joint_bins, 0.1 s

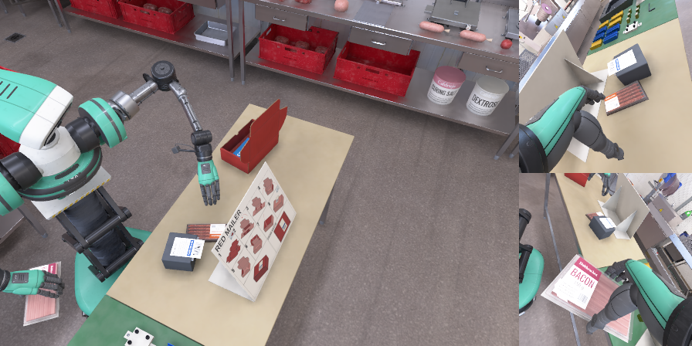R joints 6 50 23 130 87 -98 -29, 361 -280 985, 0 -1 -100, 50 87 -1, 96, tips 16 -15 122, 21 96 126, 4 96 125, -12 96 122, -28 90 109. L joints 36 103 -40 119 109 -40 -23, 425 349 943, 0 0 -100, -81 59 0, 96, tips 15 14 122, 21 -105 124, 4 -108 125, -13 -109 121, -28 -106 101. Torso joints 248. Base. Camera 1174 -178 2119, -43 48 -77, 74 67 1

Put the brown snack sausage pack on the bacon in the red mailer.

127 128 128 128 127 128 127 214 128 128 128 128 128 128 128 128 128 128 128 128 128 128 128 140 94 129 117 106 104 132 255 128 128 128 128 128 128 128 128 128 128 128 128 128 128 128 129 128 128 128
